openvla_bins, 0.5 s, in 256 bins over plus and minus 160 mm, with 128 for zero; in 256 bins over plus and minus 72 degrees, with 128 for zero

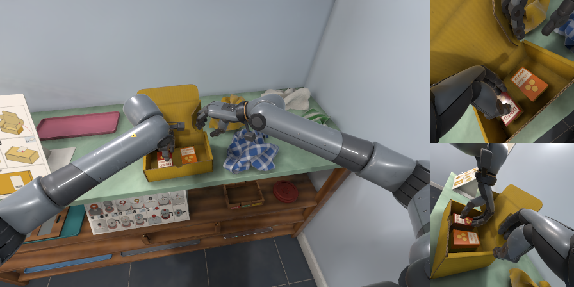R -27 -48 677, -42 48 77, -81 -58 -8, 30, tips 17 22 124, 26 70 124, 6 67 124, -15 70 121. L -158 31 686, 1 84 54, 2 54 -84, 30, tips 16 -23 124, 25 -68 125, 6 -70 124, -15 -72 121. Base. Camera 1397, 0 -68 -73

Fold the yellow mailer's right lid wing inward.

112 120 133 129 134 136 87 128 128 128 128 128 128 128 129 128 128 129 127 128 128 128 128 128 128 95 128 128 128 128 127 127 128 127 128 128 129 128 128 128 128
